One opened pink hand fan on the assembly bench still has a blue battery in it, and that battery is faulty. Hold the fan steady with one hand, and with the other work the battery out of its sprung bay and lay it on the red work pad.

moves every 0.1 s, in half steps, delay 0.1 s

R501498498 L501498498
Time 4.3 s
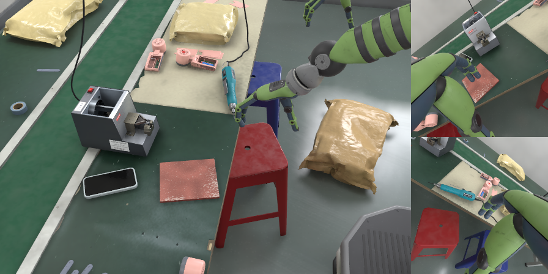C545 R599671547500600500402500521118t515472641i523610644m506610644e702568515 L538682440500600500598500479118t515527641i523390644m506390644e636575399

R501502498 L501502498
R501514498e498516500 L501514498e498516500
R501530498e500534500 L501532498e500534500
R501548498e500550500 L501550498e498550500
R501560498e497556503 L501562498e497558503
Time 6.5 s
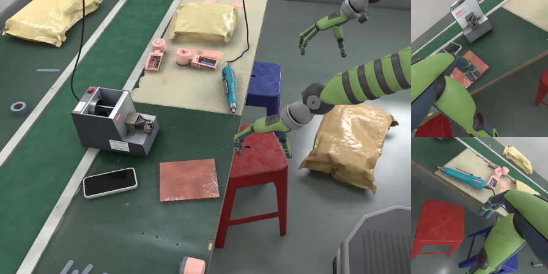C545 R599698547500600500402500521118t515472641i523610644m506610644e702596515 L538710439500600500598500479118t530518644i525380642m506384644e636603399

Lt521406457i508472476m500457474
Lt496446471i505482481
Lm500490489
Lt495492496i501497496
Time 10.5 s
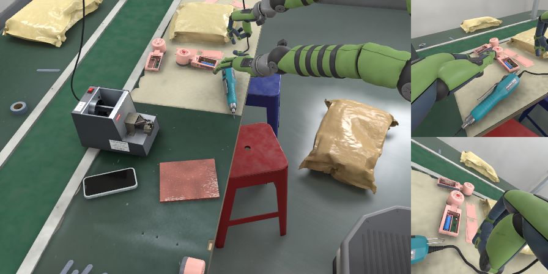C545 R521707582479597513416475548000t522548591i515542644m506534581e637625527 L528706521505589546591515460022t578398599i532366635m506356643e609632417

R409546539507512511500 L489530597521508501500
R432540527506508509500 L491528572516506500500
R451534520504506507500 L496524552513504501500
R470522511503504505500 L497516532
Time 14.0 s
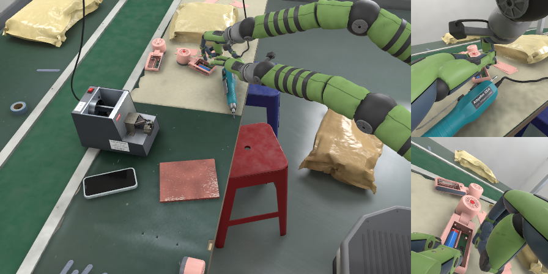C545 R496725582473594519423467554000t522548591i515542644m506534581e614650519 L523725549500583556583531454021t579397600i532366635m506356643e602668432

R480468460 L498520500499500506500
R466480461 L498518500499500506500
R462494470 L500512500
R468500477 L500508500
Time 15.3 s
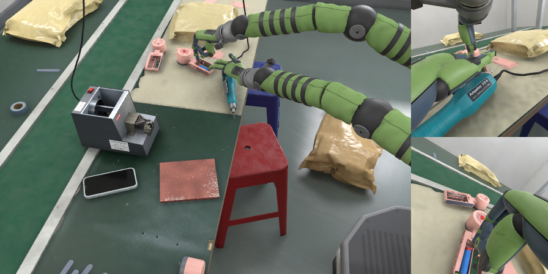C545 R489721574474595518422468554000t522548591i515542644m506534581e611654517 L522732551497584554581534452021t579397600i532366635m506356643e602674434

R500500498493494489500 L504522501
R500500498494494491500 L504518499
L503514497
R501500498497498497500
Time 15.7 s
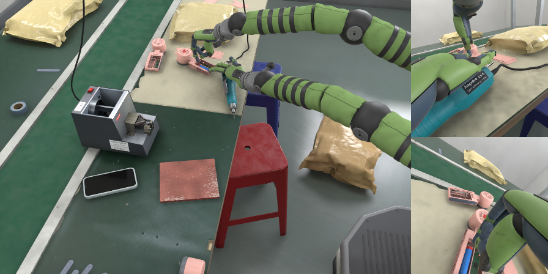C545 R489721574479597514419475553000t522548591i515542644m506534581e611659520 L522736552496584554580535452022t579397600i532366635m507354642e603678435

Lm498503502
Lm498504503
Lm497505503
Lm497506503
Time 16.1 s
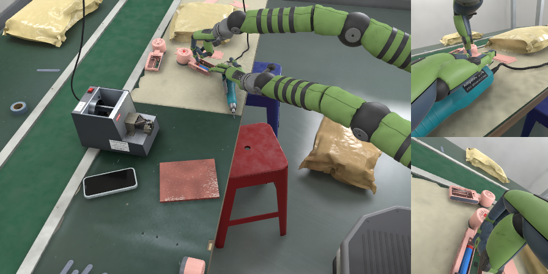C545 R489722574480597513418477552000t522548591i515542644m506534581e611662521 L522736552495583555580536452023t579397600i532366635m507352641e603678435

R502500500 Lm497506503
R502508500 Lm497507504
R502512500502500501500
R501514498 Lm496508504
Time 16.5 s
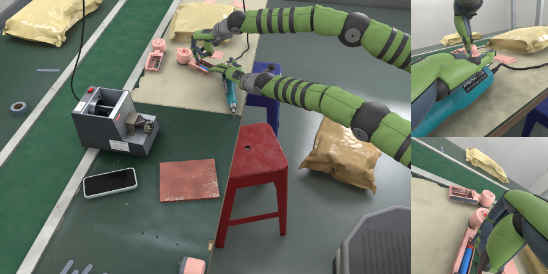C545 R489722574480597513418477552000t522548591i515542644m506534581e611662522 L522736552495583555580536452023t579397600i532366635m507353641e603678435

R501508498 L505506497m496508504
R503504497
R505502497 Lm497508505
R507500494 Lm497509505
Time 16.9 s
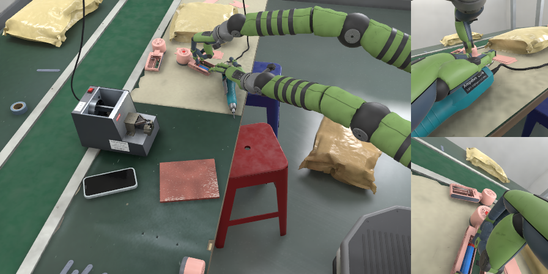C545 R489724574480597514418476552000t522548591i515542644m506534581e610662521 L522736552494583555580537452022t579397600i532366635m506354642e603678435

R509498494 L503506497
R511498493
R509496494 Lm497509505
R507496494
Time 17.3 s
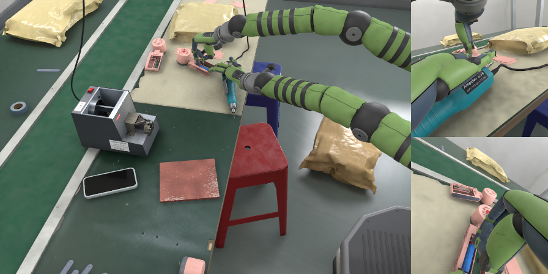C545 R489725574480597514418476552000t522548591i515543644m506534581e611660521 L522736552494583555580537453022t579397600i532366635m506355643e603678436

R505492495i500497499
R505488495
R507482494i501495498 Lm496508504
R507480494
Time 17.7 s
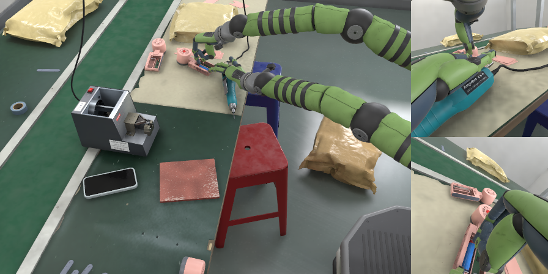C545 R490724573480597514418476552000t522548591i515544645m506534581e611658521 L522736552494583555580537453021t579397600i532366635m506356643e603678436

R507482494i501494497
R505488495 L505510495
R503492497
R500496498i501495497 Lm497507503
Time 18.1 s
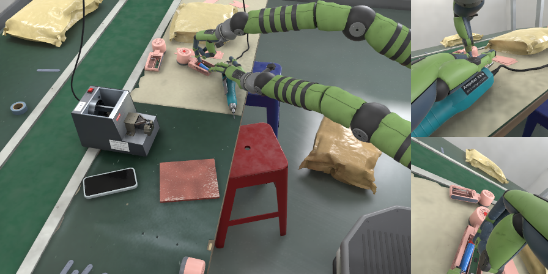C545 R491721573480597514418475552000t522548591i515543644m506534581e612656520 L522736553494583555580538453021t579397600i532366635m506356643e603678436

R496498501i501495497 L507510494
R495500503i501495498
R495498503
R494492501 L507508494
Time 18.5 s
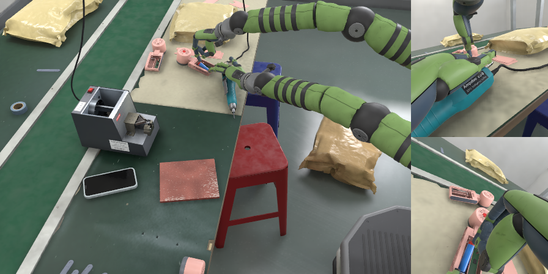C545 R490721573480597514418476552000t522548591i515541643m506534581e612657521 L522736552494583555580537453021t579397600i532366635m506355643e603678436

R498480500504492499500
R501468498510482498500i500499500 Lm497508505
R508456498516470498500i499503501
R510452500520462497500i499504502 Lm497509505
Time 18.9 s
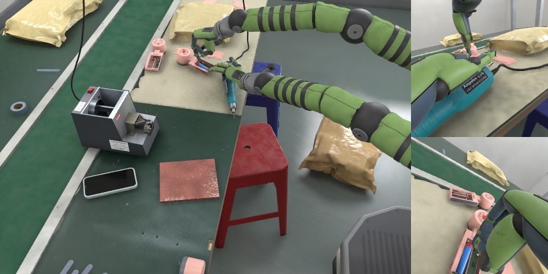C545 R489719574480597515416475549000t522548591i516538642m506534581e612658522 L522736552494583555580537453022t579397600i532366635m506355642e603678435

R510458500518464498500
R506472499512476499500 Lm497510505
hold
hold
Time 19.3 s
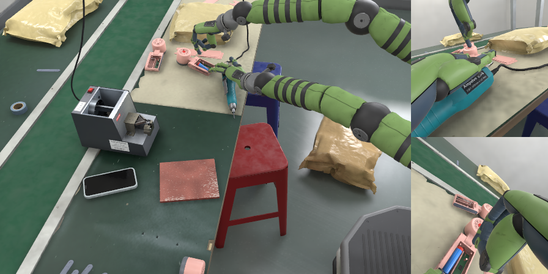C545 R490713574478595520409473530000t522548591i515541644m506534581e616653526 L522736552494583555580537453022t579397600i532366635m506355643e603678435

hold
Lm497510505
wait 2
R503498497
R503500497 Lm497511505
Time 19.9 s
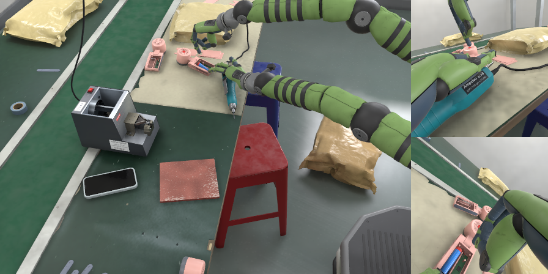C545 R490712574478595521408472528000t522548591i515541644m506534581e616653526 L522736552494583555580537453022t579397600i532366635m506355643e603678435

hold
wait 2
Ri500501500
Rt500500510i499511503
Rt498487536i498526505
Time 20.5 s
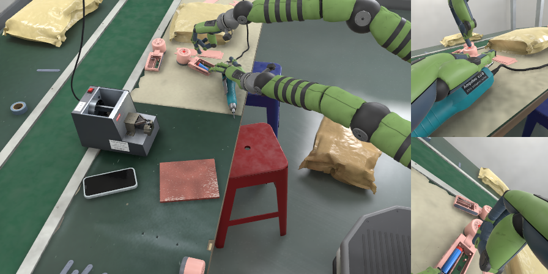C545 R490713574477595521408472528000t522548591i515541644m506534581e616653526 L522736552494583555580537453021t579397600i532366635m506356643e603678435

Rt495455551i497549503
Rt494433536i498556497
Rt496444512i501539495
Rt498469497i503519496
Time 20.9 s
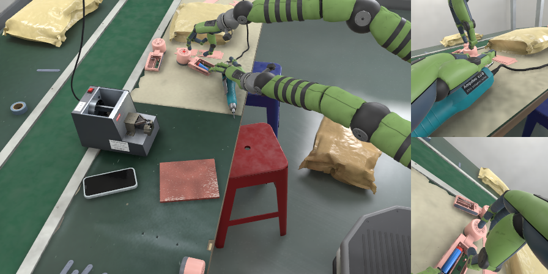C545 R490713574478595521408472528042t517505644i512592648m506534581e616653526 L522736552494583555580537453021t579397600i532366635m506356643e603678435

Rt499488496
hold
hold
hold
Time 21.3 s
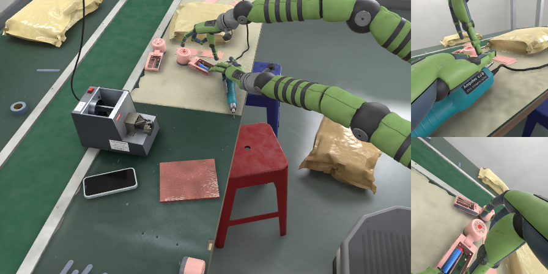C545 R490713574478595521408472528085t515472640i515611644m506534581e616653526 L522736552494583555580537453021t579397600i532366635m506356643e603678435

Lm497511506
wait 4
R503496495506490499500t500510503i500497500 Lm498511505
R507498494512480497500t500523504i500491500
R509500494518470498500t500524504i500489500
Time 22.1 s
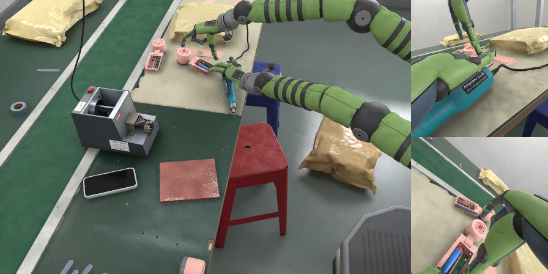C545 R490713574477595521407472525078t515478642i515608644m506534581e617653527 L522736552494583555580537453021t579397600i532366635m506356643e603678435

R509502494520464497500i500489500
R506504492520460497500t500508501i500489500
R504506493520460497500t500501497i500489500
R505508495522460497500t500497497i500489500
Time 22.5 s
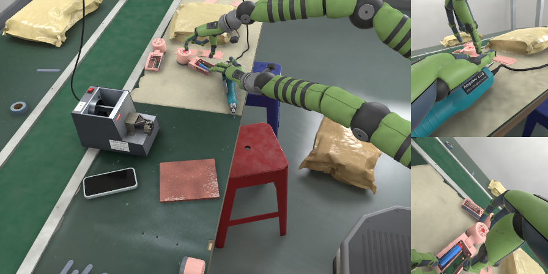C545 R491714574474593527404473503048t515500647i515593644m506534581e620652531 L522736552494583555580537453021t579397600i532366635m506356643e603678435

R503508495522460497500i500489500 Lm497511505
R503508497522460497500t501503499i500488500
R503506497522458497500t500506501i500488500
R505506497522458497500t500511501i500488499 Lm497511506
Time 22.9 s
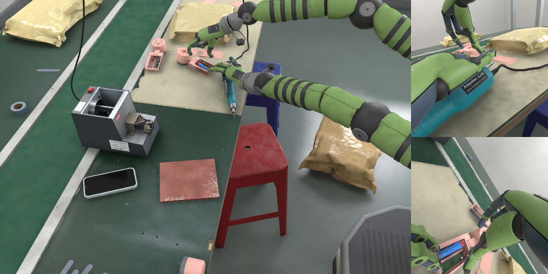C545 R491715573470590532405476478042t515498645i515578644m506534581e623656538 L522736552494583555580537453021t579397600i532366635m506356643e603678435

R505506497520460497500t500510501i500487500
R505508497520460497500t500511501i500488500
R504508499522460497500t499512501i500494500
R504510499521460495500t499512501i500495500
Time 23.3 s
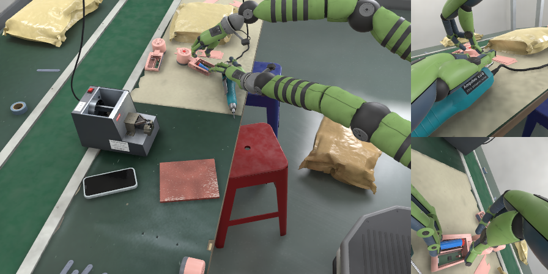C545 R492716573464586535413481455023t516510646i515562644m506534581e624662543 L522736552494583555580537453021t579397600i532366635m506356643e603678435

R503508497521460495500t499511500 Lm496511505
R505508497521460495500t499500500i500497499
R506508499520460497500t499501500i500495498m501499497
R503508497518466498500t499504500i500499500m500499500
